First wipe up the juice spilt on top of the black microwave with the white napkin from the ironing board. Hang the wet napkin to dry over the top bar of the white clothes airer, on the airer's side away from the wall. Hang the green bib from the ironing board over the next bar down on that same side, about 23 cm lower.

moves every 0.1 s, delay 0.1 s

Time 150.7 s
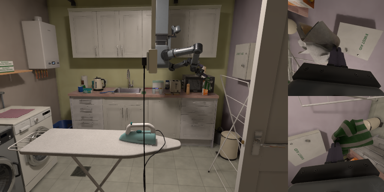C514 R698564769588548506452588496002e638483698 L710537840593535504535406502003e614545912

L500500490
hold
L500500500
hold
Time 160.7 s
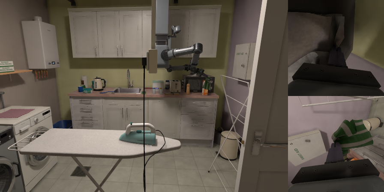C514 R698564769588548506452588496002e638483698 L721579966558562553545422543003e601550920

L457503507
L458503506
L465503506
L476503506
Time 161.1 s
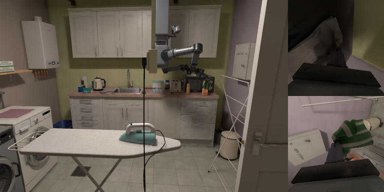C514 R698564769588548506452588496002e638483698 L704579969558562553545421542003e585556924

L503504504
L528504501
L541504499
L543504497
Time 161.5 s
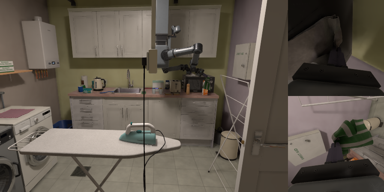C514 R698564769588548506452588496002e638483698 L713579971557562553545422543003e593552923

L543503497
L539503498
L517503501
L492503504
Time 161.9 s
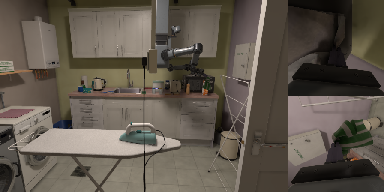C514 R698564769588548506452588496002e638483698 L727579970557562553546422543003e607545919

L472503505
L461503506
L457504505
L458504505
